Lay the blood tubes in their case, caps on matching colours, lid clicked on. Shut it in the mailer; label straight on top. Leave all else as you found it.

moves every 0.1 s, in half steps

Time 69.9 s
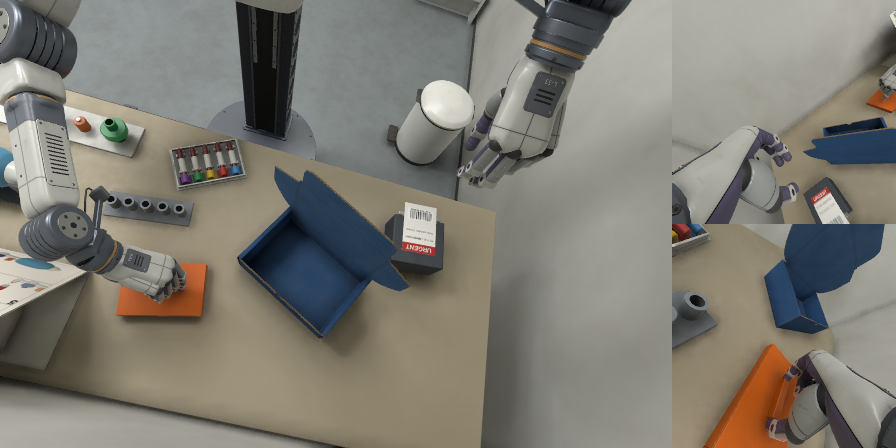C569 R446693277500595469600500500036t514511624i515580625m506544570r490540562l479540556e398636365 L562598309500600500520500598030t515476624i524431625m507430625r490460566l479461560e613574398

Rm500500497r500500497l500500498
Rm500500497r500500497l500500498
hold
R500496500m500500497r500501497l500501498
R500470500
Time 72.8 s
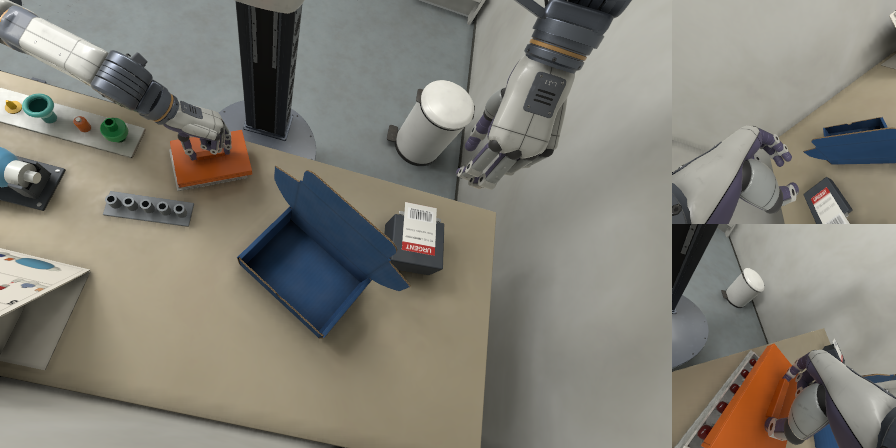C569 R463684349510595471595499530037t515511624i514580625m506545563r490543556l478542551e366644393 L562598309500600500520500598030t515476624i524431625m507430625r490460566l479461560e613574398

R493506505
R485512508498498500500
R481516510
R485516510498498502500
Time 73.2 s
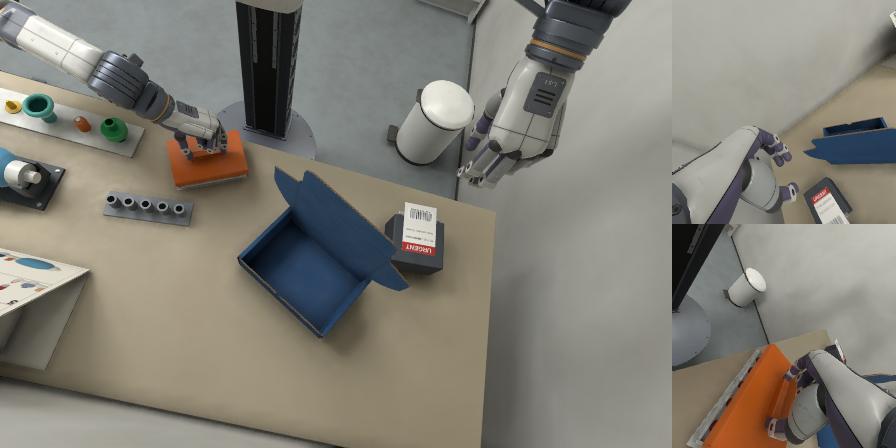C569 R460686350510595470595500531037t515511624i514580625m506545563r490543556l478542551e364644395 L562598309500600500520500598030t515476624i524431625m507430625r490460566l479461560e613574398

R491520507
R496524502
R500526500t499524496i503478496
R500522500
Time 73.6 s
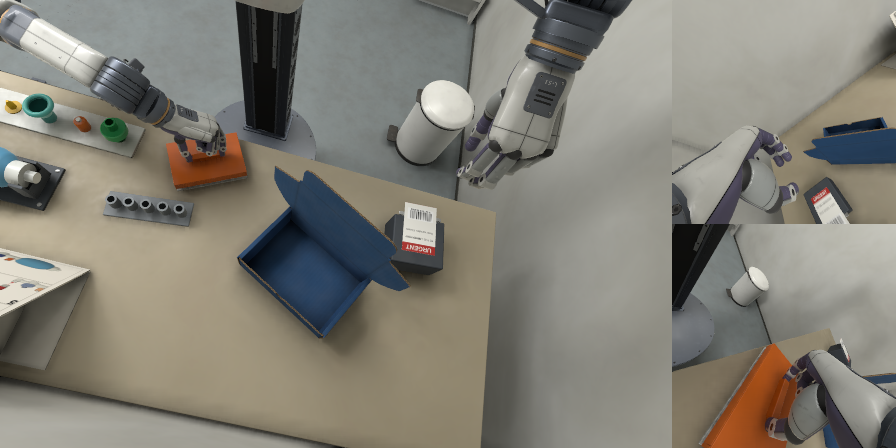C569 R460691351509595470595501531036t515511624i514580625m506545563r490543556l478542551e364645397 L562598309500600500520500598030t515476624i524431625m507430625r490460566l479461560e613574398

R500514500
hold
hold
R500514500
R498524500
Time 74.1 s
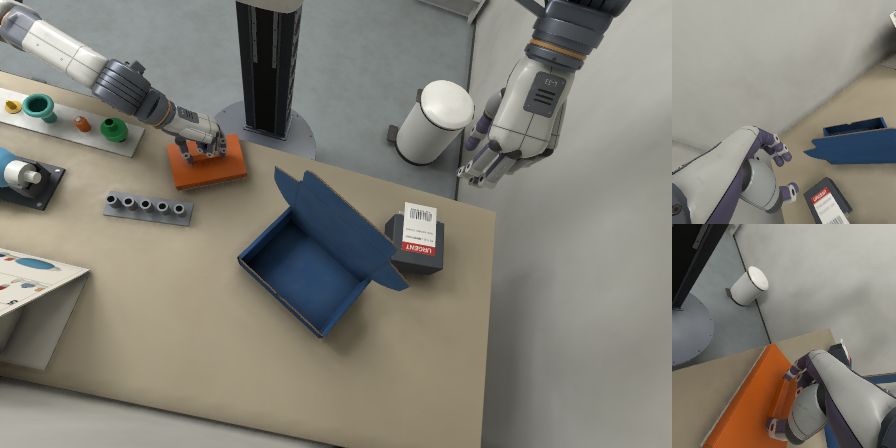C569 R460692351510595469595500531037t514511624i514580625m506545563r490543556l478542551e364646398 L562598309500600500520500598030t515476624i524431625m507430625r490460566l479461560e613574398

R498532500
R498540498t503524497
R498540498
hold
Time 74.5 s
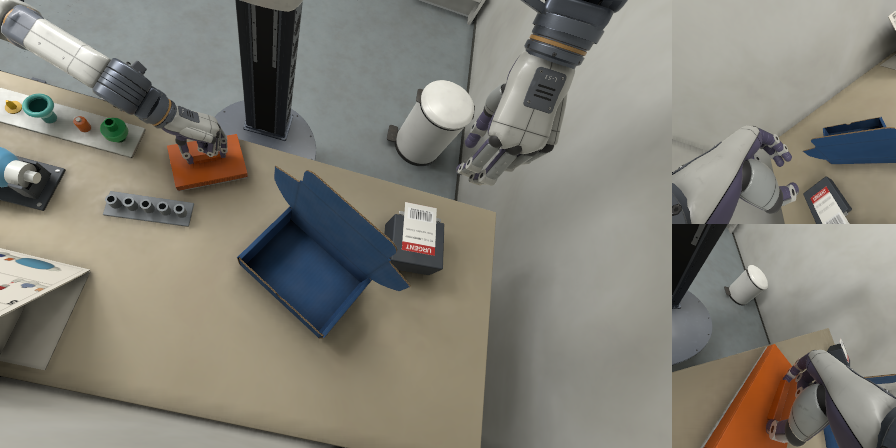C569 R460692351510594468595500531037t513509624i513579625m506545563r490543556l478542551e364646398 L562597310500600500520500598030t515476624i524431625m507430625r490460566l479461560e613574398

hold
R496536496504498504500
R496516496
R496496496
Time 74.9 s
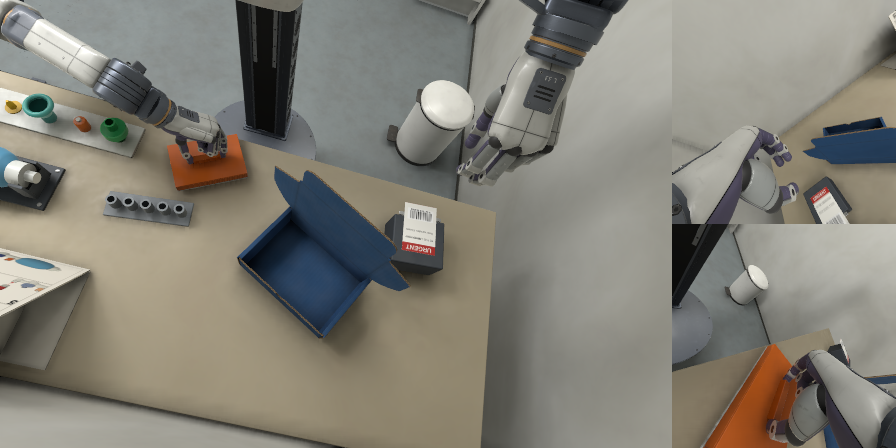C569 R460692351510594468595500531037t513510624i513579625m506545563r490543556l478542551e364646398 L562598310500600500520500598030t515476624i524431625m507430625r490460566l479461560e613574398

R498478496e495484489
R500466500
R500468502
hold
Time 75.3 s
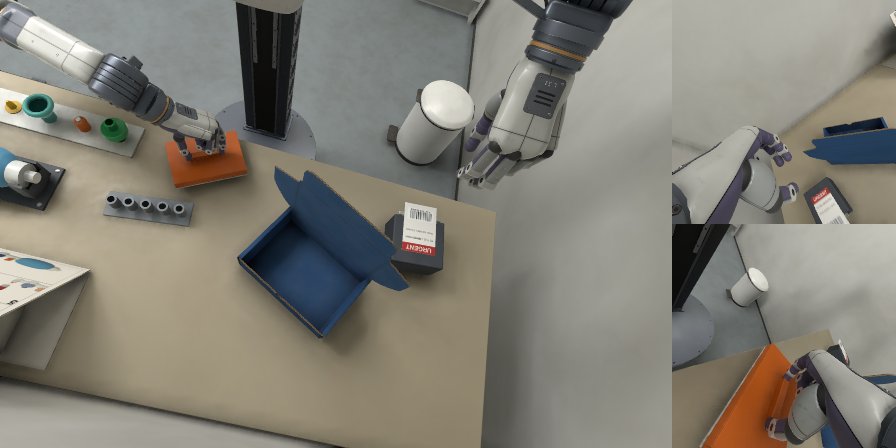C569 R459688351509595470595501532037t515511624i515580625m506545563r490543556l478542551e363643396 L562598309500600500520500598030t515476624i524431625m507430625r490460566l479461560e613574398

hold
R500498498
hold
hold
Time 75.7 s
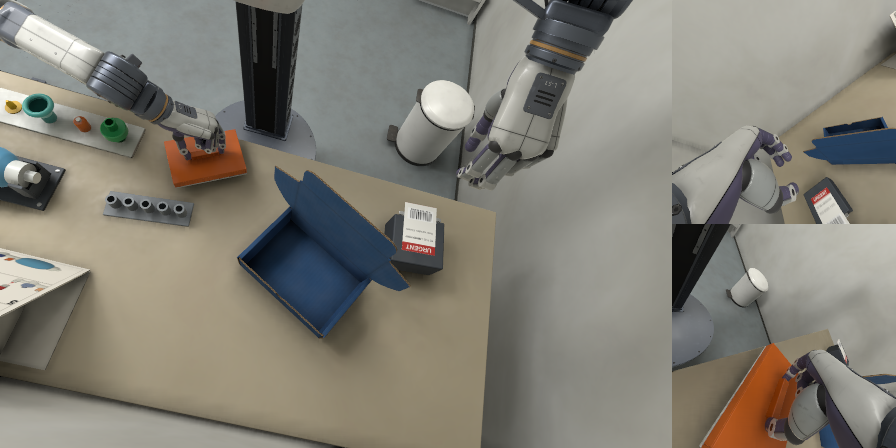C569 R459687350509595470595501531037t515511624i515580625m506545563r490543556l478542551e363643396 L562598309500600500520500598030t515476624i524431625m507430625r490460566l479461560e613574398

hold
R500514502
R500526500
R500530500
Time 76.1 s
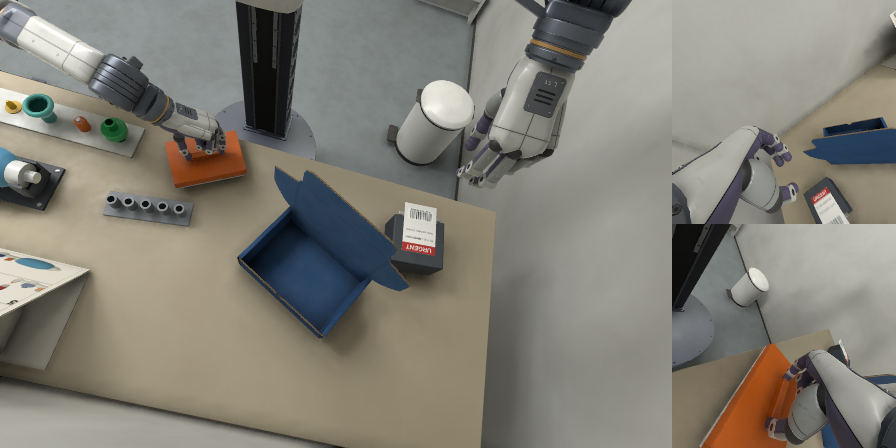C569 R459689351509595470595501531037t515511624i515580625m506545563r490543556l478542551e363644397 L562598309500600500520500598030t515476624i524431625m507430625r490460566l479461560e613574398

R500518500
R500510502
Rt500518498i501483498
R500504500t500506500i501494500
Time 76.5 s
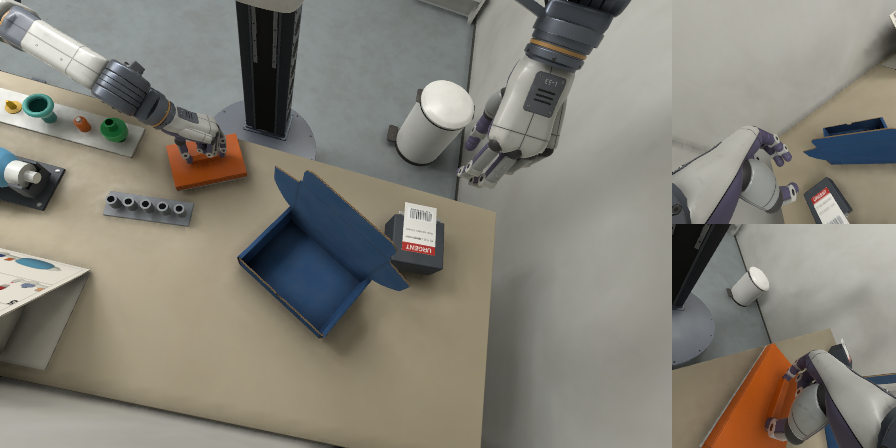C569 R459692351510595470595500532038t515510624i515580625m506545563r490543556l478542551e364645397 L562598309500600500520500598030t515476624i524431625m507430625r490460566l479461560e613574398

Rt500499500i500501500
Rt501497500i501503500
R500504500t500496500i500505500
Rt500496500i500507500m500499505r500498503l500498504
Ri501508500m500498507r500497504l500499503
Rt501500500i501508500m500499507r500498506l501498506
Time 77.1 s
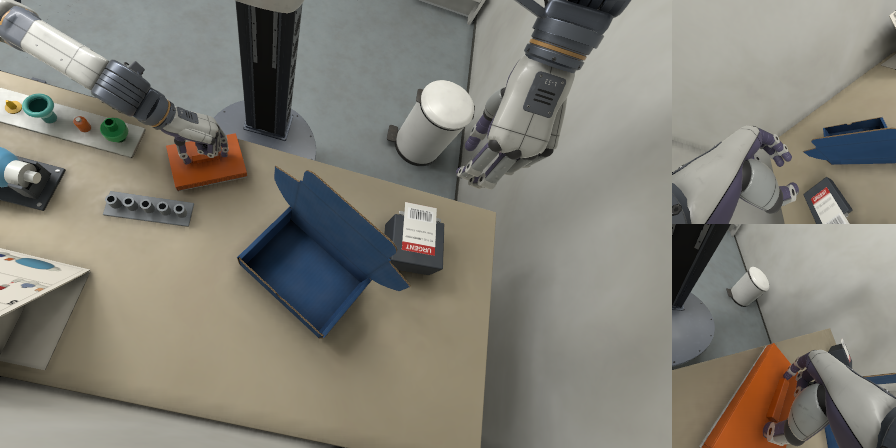C569 R459692350510595469595500532045t515505624i515586625m506543569r490540559l478541554e364645397 L562598309500600500520500598030t515476624i524431625m507430625r490460566l479461560e613574398

Rt500501500m500500506l501500503
Rl500500503
Rr500500502l500500502
Rt500501500m500500501r500500502
Ri501500500r500500503l501499502
Rt500506500i500494500m500500499r500500501l501499501
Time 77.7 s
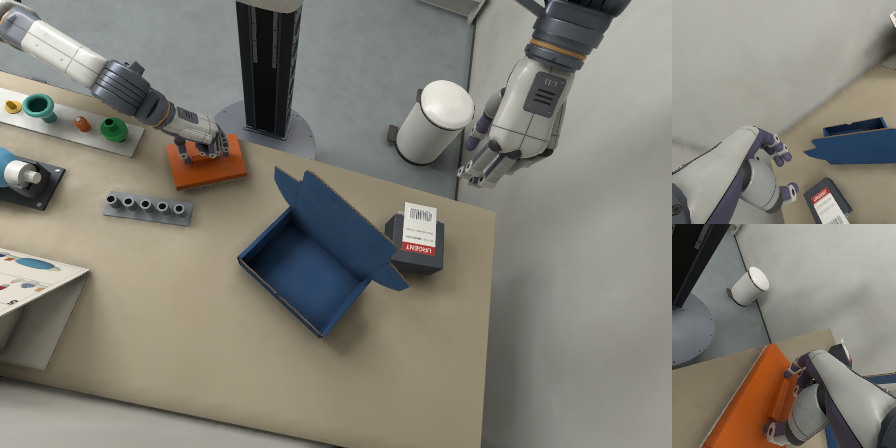C569 R459692350510595469595500531046t515506624i515589625m506543574r490540565l478540558e364645397 L562598309500600500520500598030t515476624i524431625m507430625r490460566l479461560e613574398

Rt500508500i500491500m500500497r500500497l500500498
Rr500500497l501500497
Rm500500497r500500497
Rt501504500i501497500m500500497r500501498l500501498
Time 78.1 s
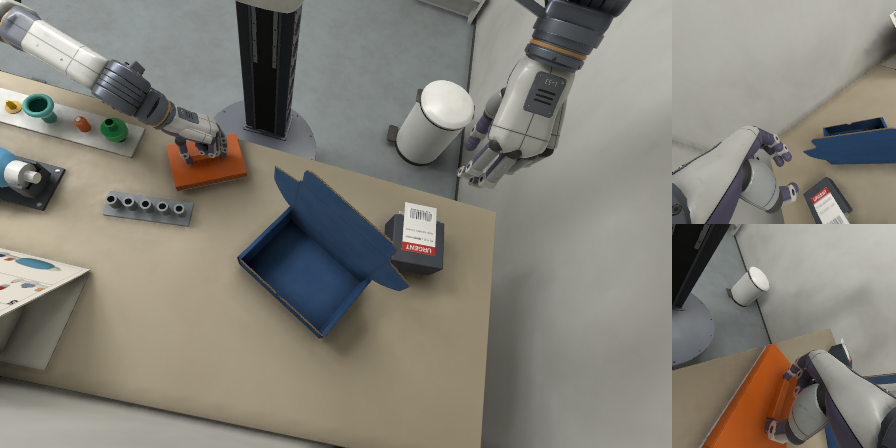C569 R459692351510595469595500532040t514509624i514583625m506543571r490540562l479539556e364645397 L562598309500600500520500598030t515476624i524431625m507430625r490460566l479461560e613574398

R500496500t501503500i501499500
R500482500t501502500m500501500r500501500l500501500
R500472500m500500502r500500502l500499501
R500470500t500501500i500501500l500499502
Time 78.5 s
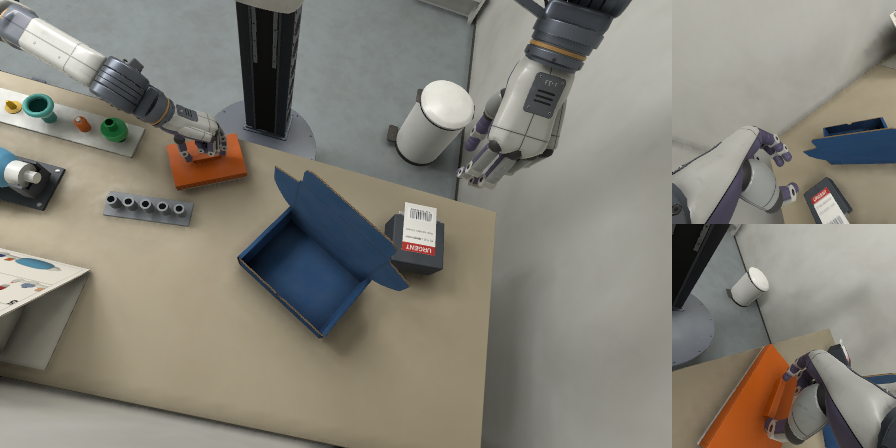C569 R459689351509595470595501531038t515510624i515583625m506544569r490541562l479540556e363644397 L562598309500600500520500598030t515476624i524431625m507430625r490460566l479461560e613574398

R500464500t500496500i500505500m500500505r500500502
R500448500m500500504r500500502l500500502
R500440500t500503500i500496500r500499503l501500503
R500446500t500512500i500487500m500500499r500500501l501500501
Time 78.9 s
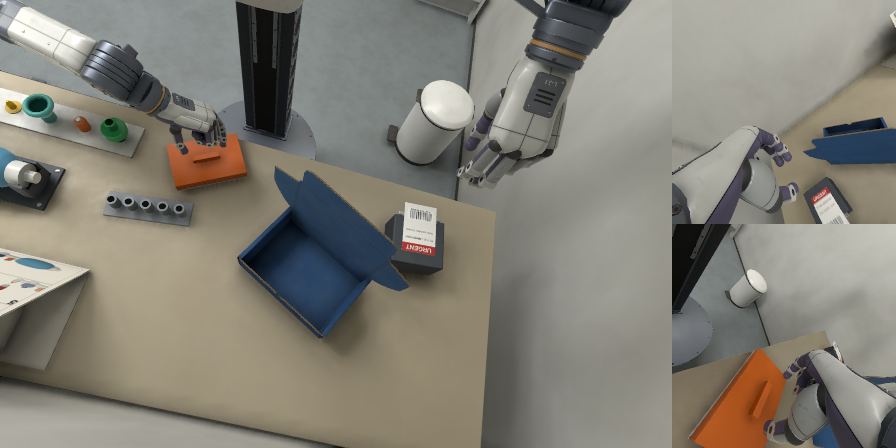C569 R459680351509595469595501531042t515508624i515586625m506544574r490540565l479539558e362641395 L562598309500600500520500598030t515476624i524431625m507430625r490460566l479461560e613574398

R502464500t500505500i500494500m500500501r500500501l500500501
Rt500502500i500497500m500500501
Ri500502500m500500501
hold
hold
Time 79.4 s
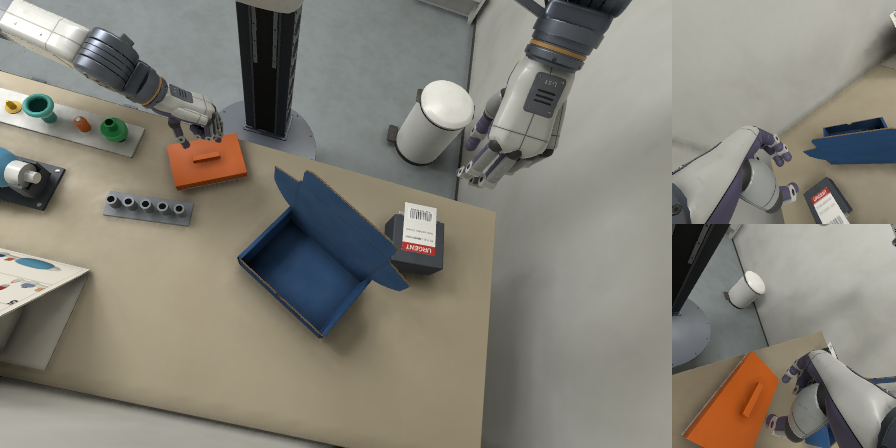C569 R460675351509595470595501531032t515514624i515579625m506544575r490540566l478539559e362639393 L562598309500600500520500598030t515476624i524431625m507430625r490460566l479461560e613574398

L500502500
R500508500e498506500 L500510500e500510500
R500520500e498518500 L500520500e500520500
R498528500e498526500 L500526500e500528500
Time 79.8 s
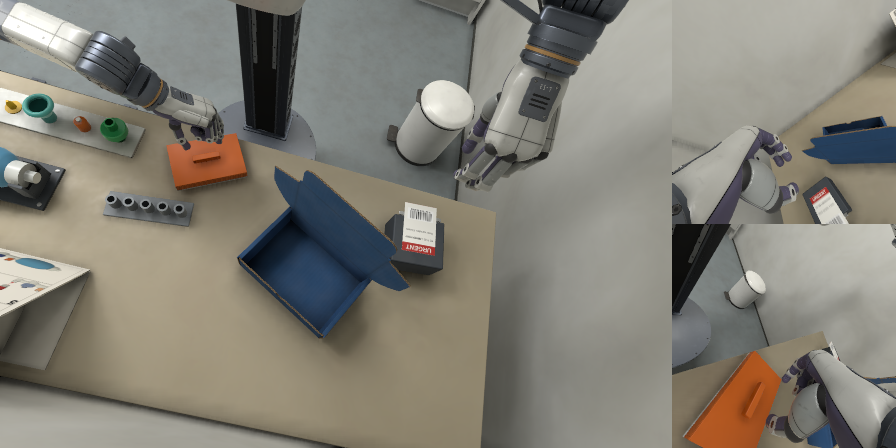C569 R460678351509595470595501531032t515514624i515579625m506544575r490540566l478539559e362640393 L562601309500600500520500598030t515476624i524431625m507430625r490460566l479461560e613576398

R500522500e498522500 L500520500e500520500
hold
R500500500
hold
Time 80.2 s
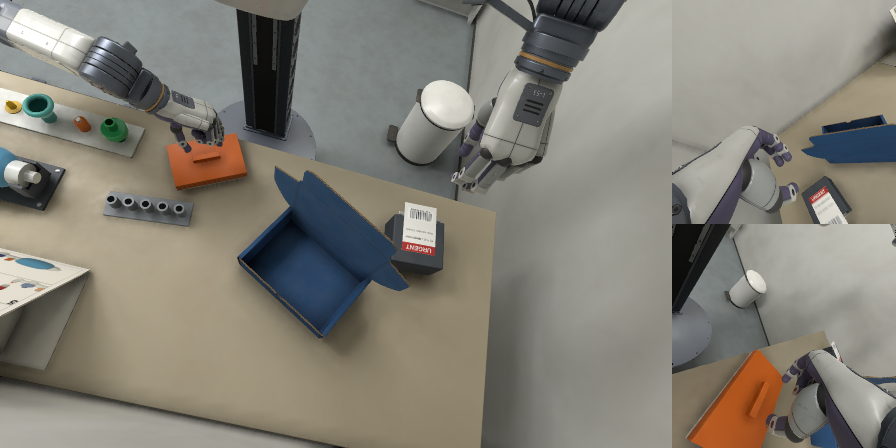C569 R459680351509595470595501532032t515514624i515579625m506544575r490540566l478539559e362643393 L562602309500600500520500598030t515476624i524431625m507430625r490460566l479461560e613578398

hold
hold
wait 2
L504500502
L508502501500500502500
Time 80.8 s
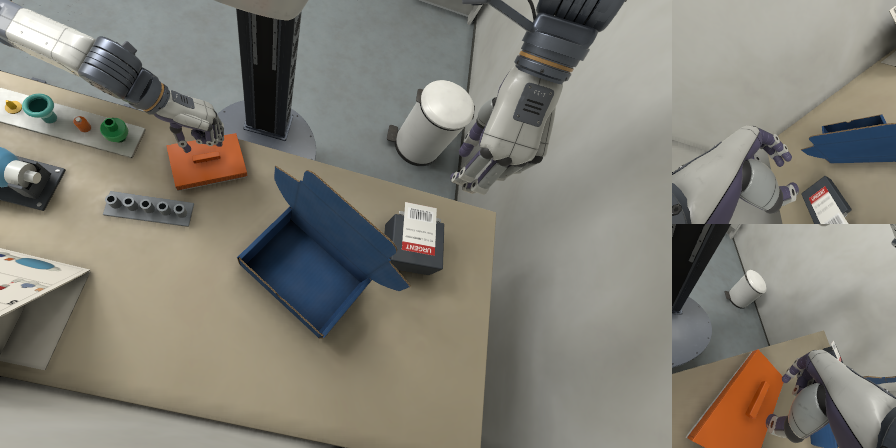C569 R459680351509595470595501531032t515514624i515579625m506544575r490540566l478539559e362643393 L562602309500600500520500598030t515476624i524431625m507430625r490460566l479461560e613579398

L512502501502500504500e504512504
L516502502e503508506
L519504504502500504500e505512507
L521506506503502506500e507520507
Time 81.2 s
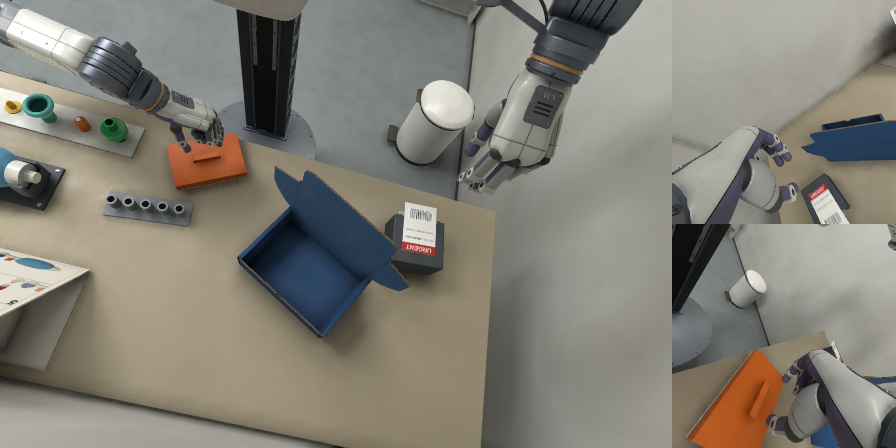C569 R459680351509595470595501531032t515514624i515579625m506544575r490540566l478539559e362643393 L565603310497600501520499598030t515476624i524431625m507430625r490460566l479461560e614581399

L523506505505502507500e507522505
L525508505505504507500e506526503
L521510506505506507500e506528501
L519512504505508507500
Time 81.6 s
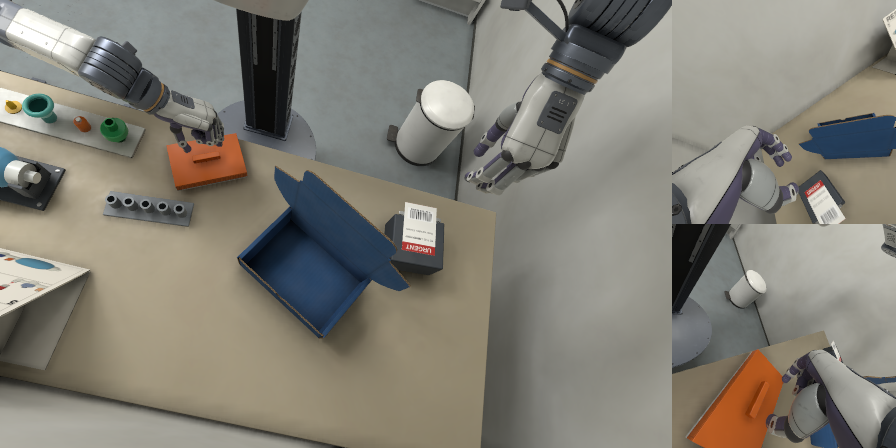C569 R459680351509595470595501531032t515514624i515579625m506544575r490540566l478539559e362643393 L570604311492600505524497597030t515476624i524431625m507430625r490460566l479461560e615586400

L517512504505508509500
L515514504505510509500e506540495
L510514503505514511500e503536490
L504514502505516509500e502538484
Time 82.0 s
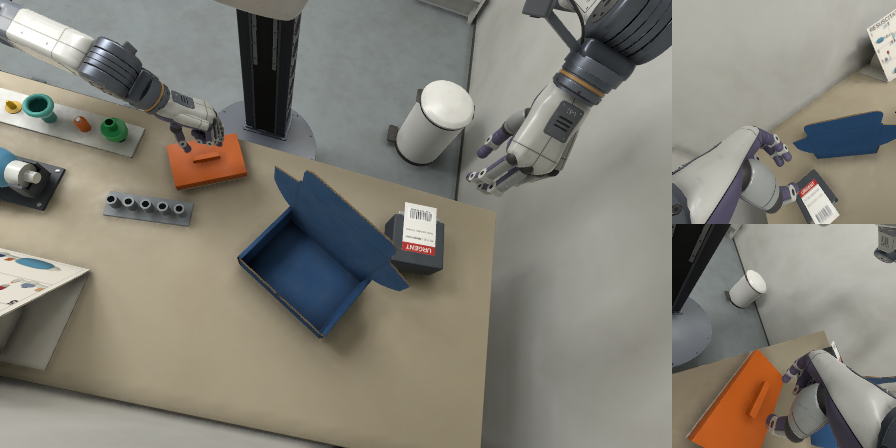C569 R459680351509595470595501531032t515514624i515579625m506544575r490540566l478539559e362643393 L572607312485598509531496595030t515476624i524431625m507430625r490460566l479461560e616594399

L498514498505520509500e500536478
L490512497505522509500e497536472
L485510494503524510500e494532466
L481506492503526510500e492530463
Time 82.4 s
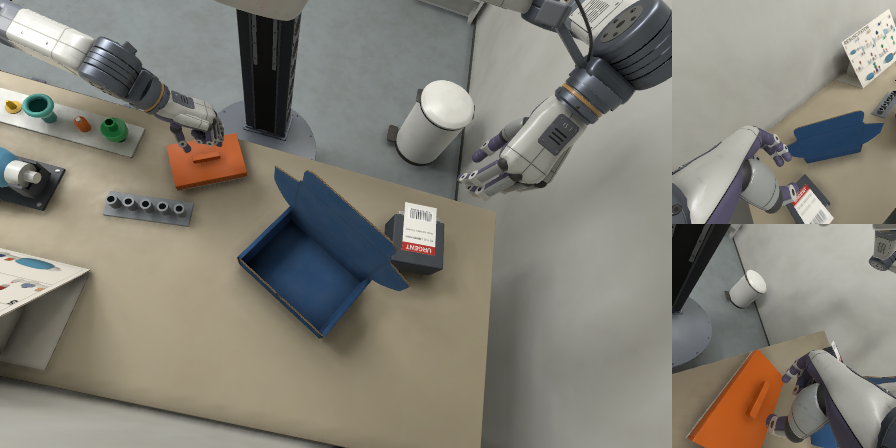C569 R459680351509595470595501531032t515514624i515579625m506544575r490540566l478539559e362643393 L570609311481597514545496589030t515476624i524431625m507430625r490460566l479461560e616600394

Re500496500 L475500493501530508500e487522459
Re500498498 L471496491501532506500e485514457
L467490492498534504500e485508453
Re500498498 L463484490498534502500e480500450
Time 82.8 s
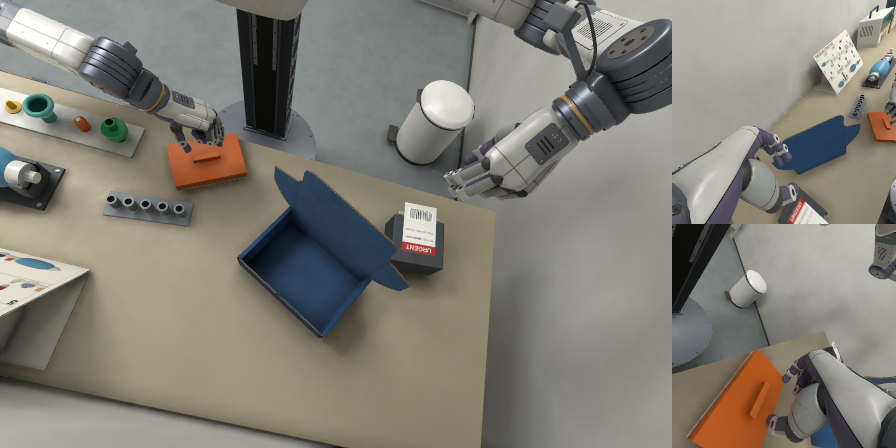C569 R459680351509595470595501532032t515514624i515579625m506544575r490540566l478539559e362643393 L564608310480596518564499577030t515476624i524431625m507430625r490460566l479461560e613604385

Re500500500 L463480490496534500500e480492452
Re500502500 L463474492496534498500e479484454
L463470494494534497500e477478456
L465466496493534495500e475468459
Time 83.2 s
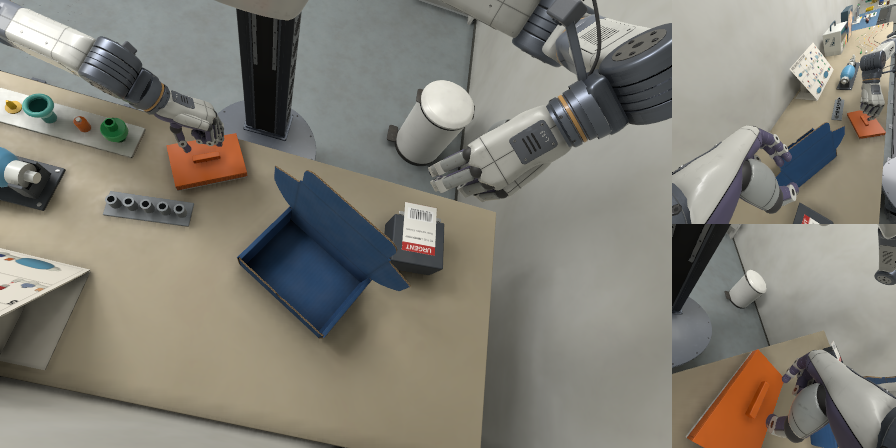C569 R459680351509595470595501531032t515514624i515579625m506544575r490540566l478539559e362643393 L557603308486597519580500560030t515476624i524431625m507430625r490460566l479461560e609601376

L467462496493532493500e475464461
L472458499493530491500e476458466
L476456501493528491500e477456470
L480454504491526491500e479452478
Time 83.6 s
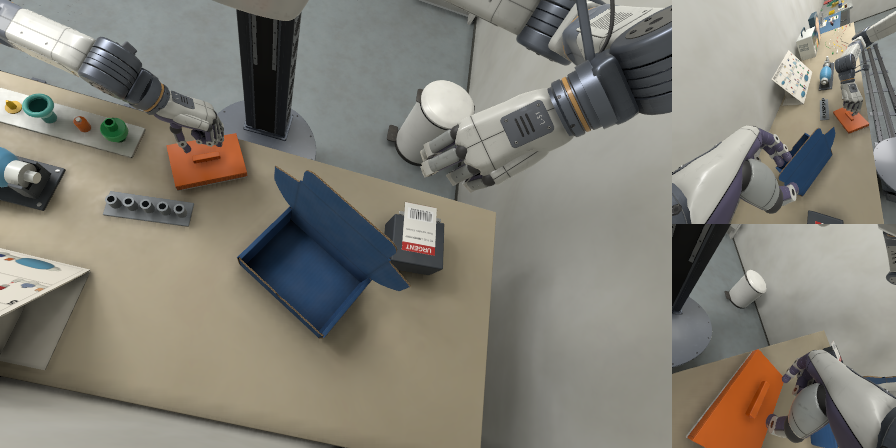C569 R459680351509595470595501531032t515514624i515579625m506544575r490540566l478539559e362643393 L552595308496599516591497542030t515476624i524431625m507430625r490460566l479461560e605593369

L482452504491526489500e478450480
L487452506491522489500e481448488
L491454507493520489500e481448494
L493454509493518489500e484450498
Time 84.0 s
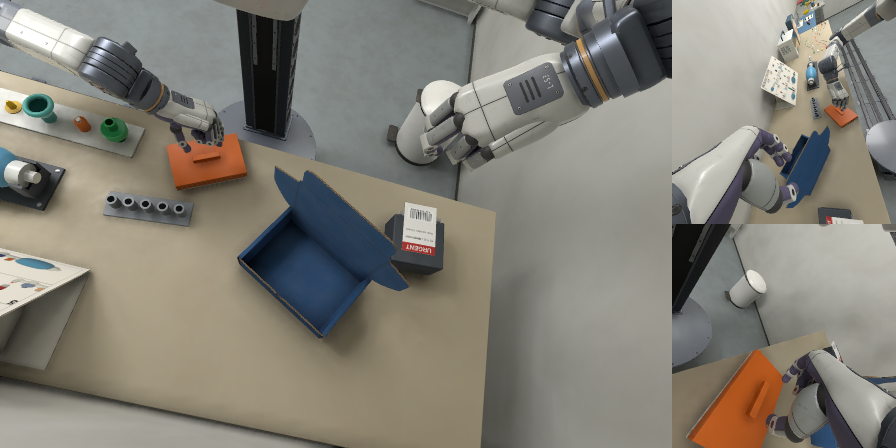C569 R459680351509595470595501531032t515514624i515579625m506544575r490540566l478539559e362643393 L550586309505599511595492529030t515476624i524431625m507430625r490460566l479461560e601583367

L495456511493516489500e484454500
L497458510493512491500e486458504
L501462510493510491500e489460507
L503464510493510491500e489462505
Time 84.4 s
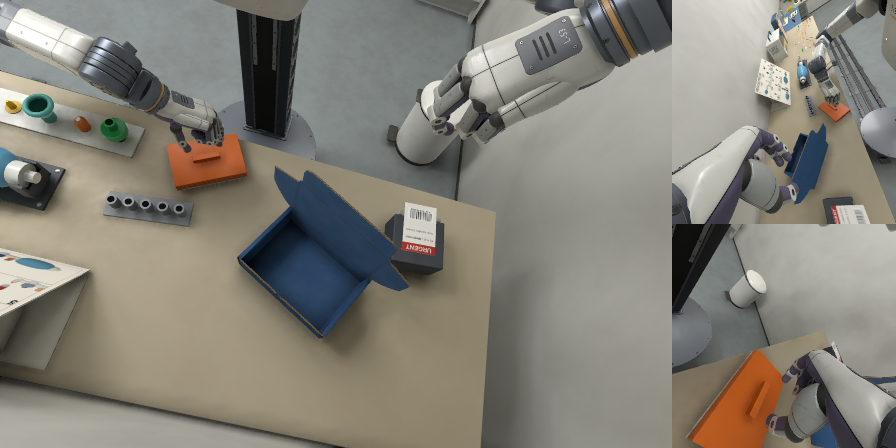C569 R459680351509595470595501531032t515514624i515579625m506544575r490540566l478539559e362643393 L550578311513599505597486521030t515476624i524431625m507430625r490460566l479461560e598575367

L503470510495508493500e491468507
L503474510497506494500e493474507
L503478508497504494500e493478505
L503482506498504496500e495484507
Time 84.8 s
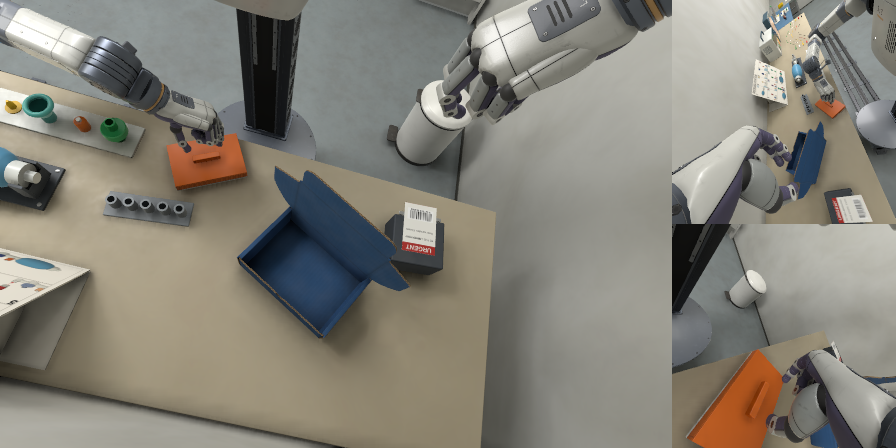C569 R459680351509595470595501531032t515514624i515579625m506544575r490540566l478539559e362643393 L551573312517598502597483517030t515476624i524431625m507430625r490460566l479461560e597569369

L502490504498502498500e496488502
L500494502498502498500
hold
L500500500
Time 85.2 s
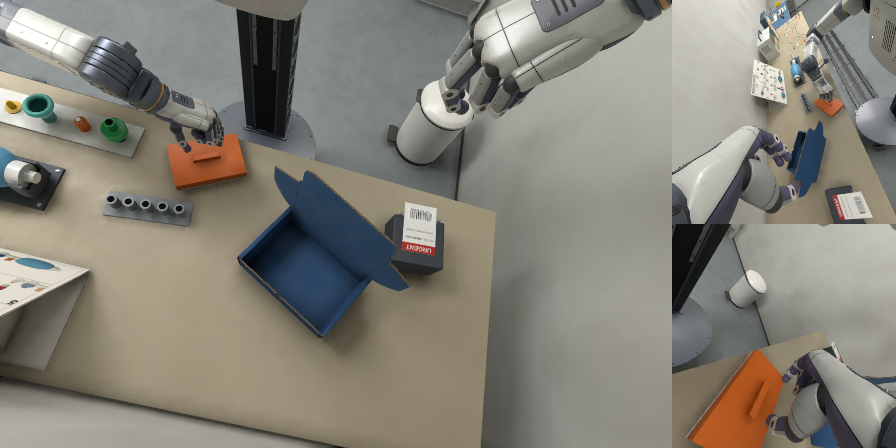C569 R459680351509595470595501531032t515514624i515579625m506544575r490540566l478539559e362643393 L551571313518598501597482516030t515476624i524431625m507430625r490460566l479461560e596568369

hold
hold
R475488493 L485528506502514498500t500497500i500501500m500501500
R448474484 L467556510504528498500t501493498i500503499m499503499r500500499l500500499
R421462475 L453576513506538495500t500497500i500501500m500501500r499500500l501500500
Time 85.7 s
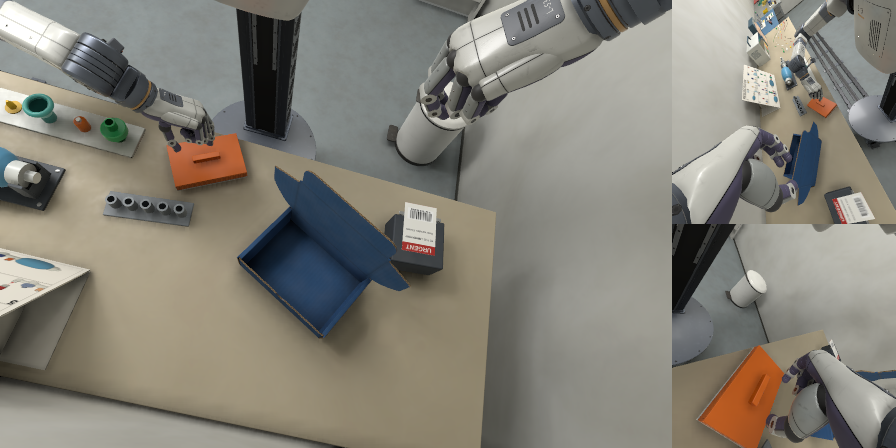C569 R453676349509595469595501531032t515514624i515579625m506544575r490540566l478539559e359640395 L547578314520598500598480504024t515471624i524433625m506432625r490460566l479461559e597570368

R410460474 L449578514504542496500t500494499i500503500m500503499r500500498l500500499e500520486
R404456473 L450580518504544496500t501492498i499504499m500504499r500500497l500500497e498518486
R405456475 L452580518506542495500t500503500i500500501m500500501r500500501l500500501e494516483
R406456472 L452582518506542495500t500506501r500500502l500500501e489518477
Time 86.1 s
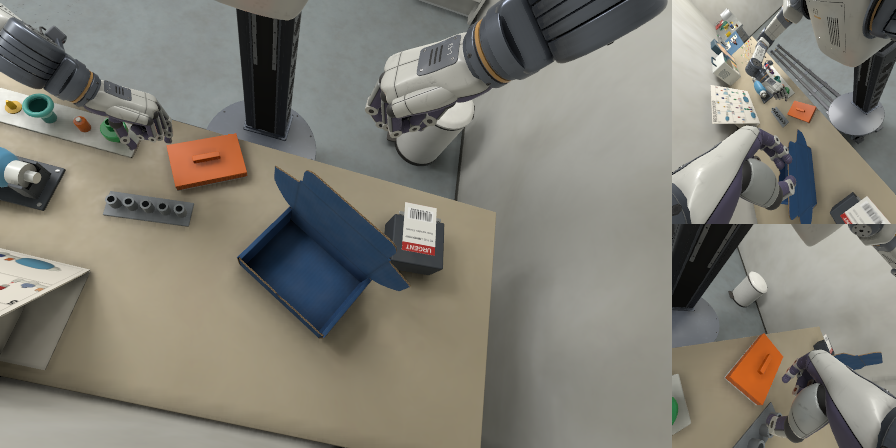C569 R435668343510595469595501532032t515514624i515579625m506544575r490540566l478539559e351633402 L537594317523597496594477476019t515469623i523434625m506434625r490460565l479461559e596574365

R406456472 L449582514506542495500i501498501m500498501e485516474
R408456472 L443584513504542496500e478514468
R415460475 L437588509504542496500e469512461
R431468480 L426590502504538496500e456508453
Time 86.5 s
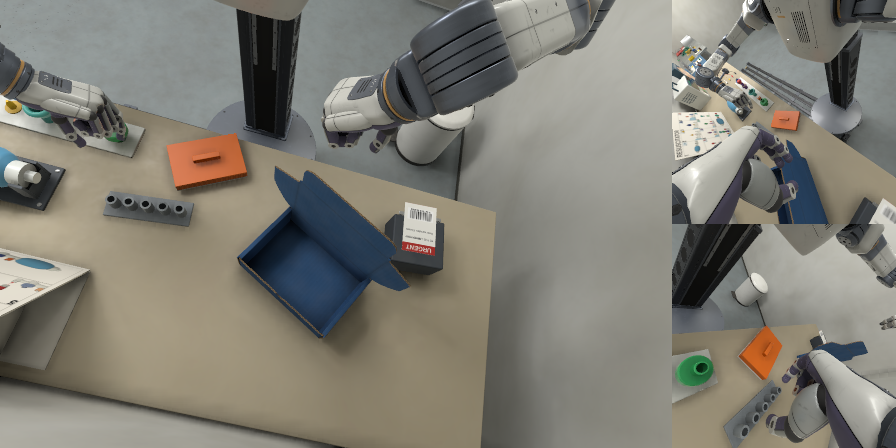C569 R417660338510595469595501532032t515514624i515579625m506544575r490540566l478539559e347627407 L526611319525597492582475449025t515473624i524433626m506433625r490460566l478461559e592576359

R454480487 L419588493504532496500
R477490493 L409584482502522498500
L404576473502514500500
L401568465e419510443
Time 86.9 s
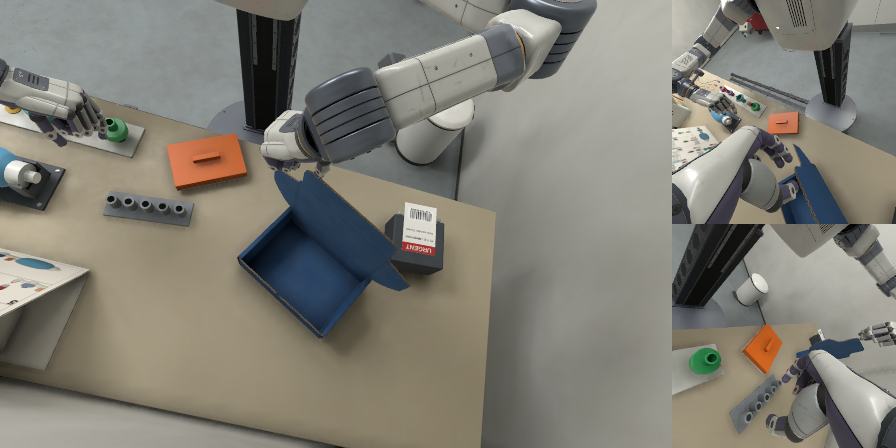C569 R413658336509595470595501531032t515514624i515579625m506544575r490540566l478539559e346625408 L508627315525596491574475438025t515473624i524433626m506433625r490460566l478461559e580579348

L403562461500502500500e414510447
L403560459e410514452
L401562459e406524454
L409570460e409530460
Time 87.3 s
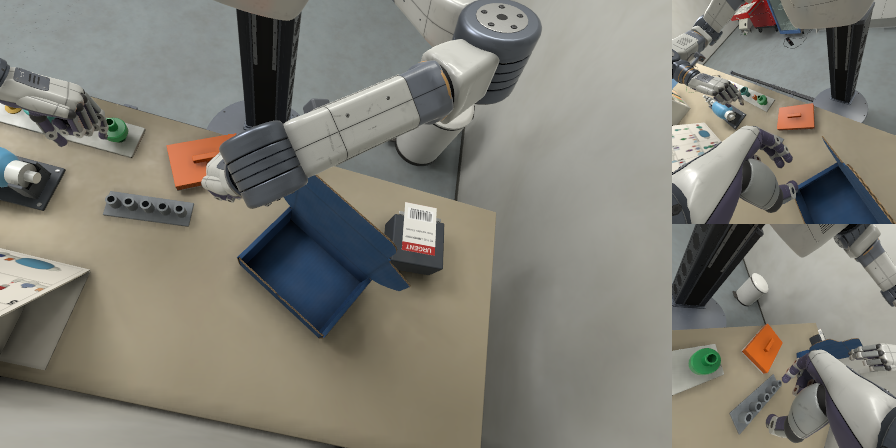C569 R413658337509595470595501531032t515514624i515579625m506544575r490540566l478539559e346625408 L489639306526596491574474437025t515473624i524433626m506433625r490460566l478461559e562582337

L423580460e418538467
R500500500 L458596465e445548476
L493606471e476554485
L524614477e505556493
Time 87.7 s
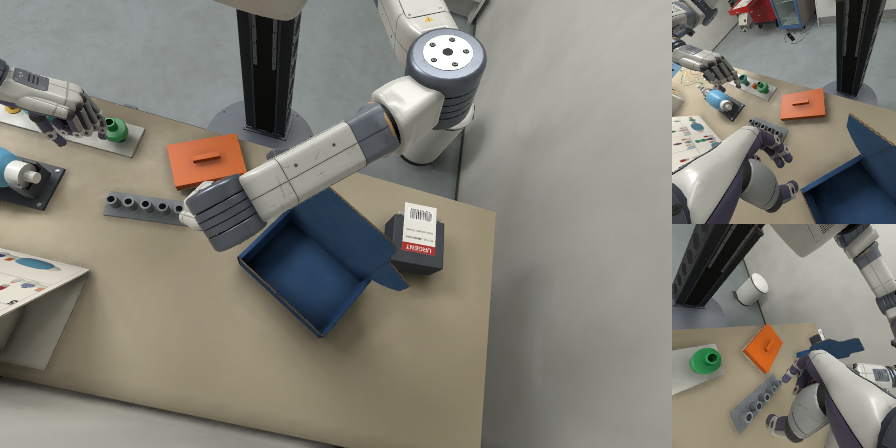C569 R413658336509595470595501531032t515514624i515579625m506544575r490540566l478539559e346625408 L482658300526596491574474437025t515473624i524433626m506433625r490460566l478461559e550590332

L538608482e518554498
L535586488e518546500
L525560491e508530499
L512532497
